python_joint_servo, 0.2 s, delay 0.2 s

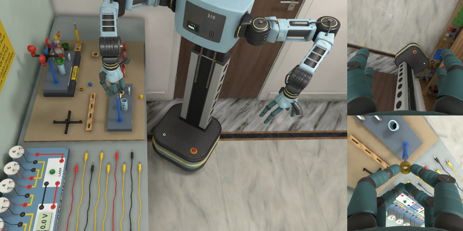R joints 101 23 -96 64 -82 92 140, 588 -145 257, 3 -1 -100, 17 98 0, 14, tips 19 -15 131, 19 16 131, -19 6 131, -19 -6 130. L joints 74 124 -79 131 -85 82 -33, 251 470 194, 0 0 -100, 77 -64 0, 112, tips 19 66 131, 19 -66 131, -19 -66 131, -19 66 131. Torso joints 774. Base. Camera 1180 408 1139, -56 -26 -79, -51 85 8
right.servo_j([1.760, 0.406, -1.675, 1.111, -1.429, 1.599, 2.444])
right.gripper.move(0.014)
right.move_thumb(0.019, -0.015, 0.131)
right.move_index(0.019, 0.016, 0.131)
right.move_middle(-0.019, 0.006, 0.131)
right.move_ring(-0.019, -0.006, 0.130)
left.servo_j([1.298, 2.165, -1.386, 2.280, -1.479, 1.438, -0.577])
left.gripper.move(0.112)
left.move_thumb(0.019, 0.066, 0.131)
left.move_index(0.019, -0.066, 0.131)
left.move_middle(-0.019, -0.066, 0.131)
left.move_ring(-0.019, 0.066, 0.131)
torso.move(0.774)
base.move(0.000, 0.000, 0.000)

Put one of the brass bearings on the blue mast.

right.servo_j([1.737, 0.421, -1.680, 1.133, -1.437, 1.570, 2.449])
right.gripper.move(0.000)
right.move_thumb(0.019, -0.009, 0.129)
right.move_index(0.019, 0.008, 0.128)
right.move_middle(-0.019, -0.001, 0.128)
right.move_ring(-0.019, 0.001, 0.127)
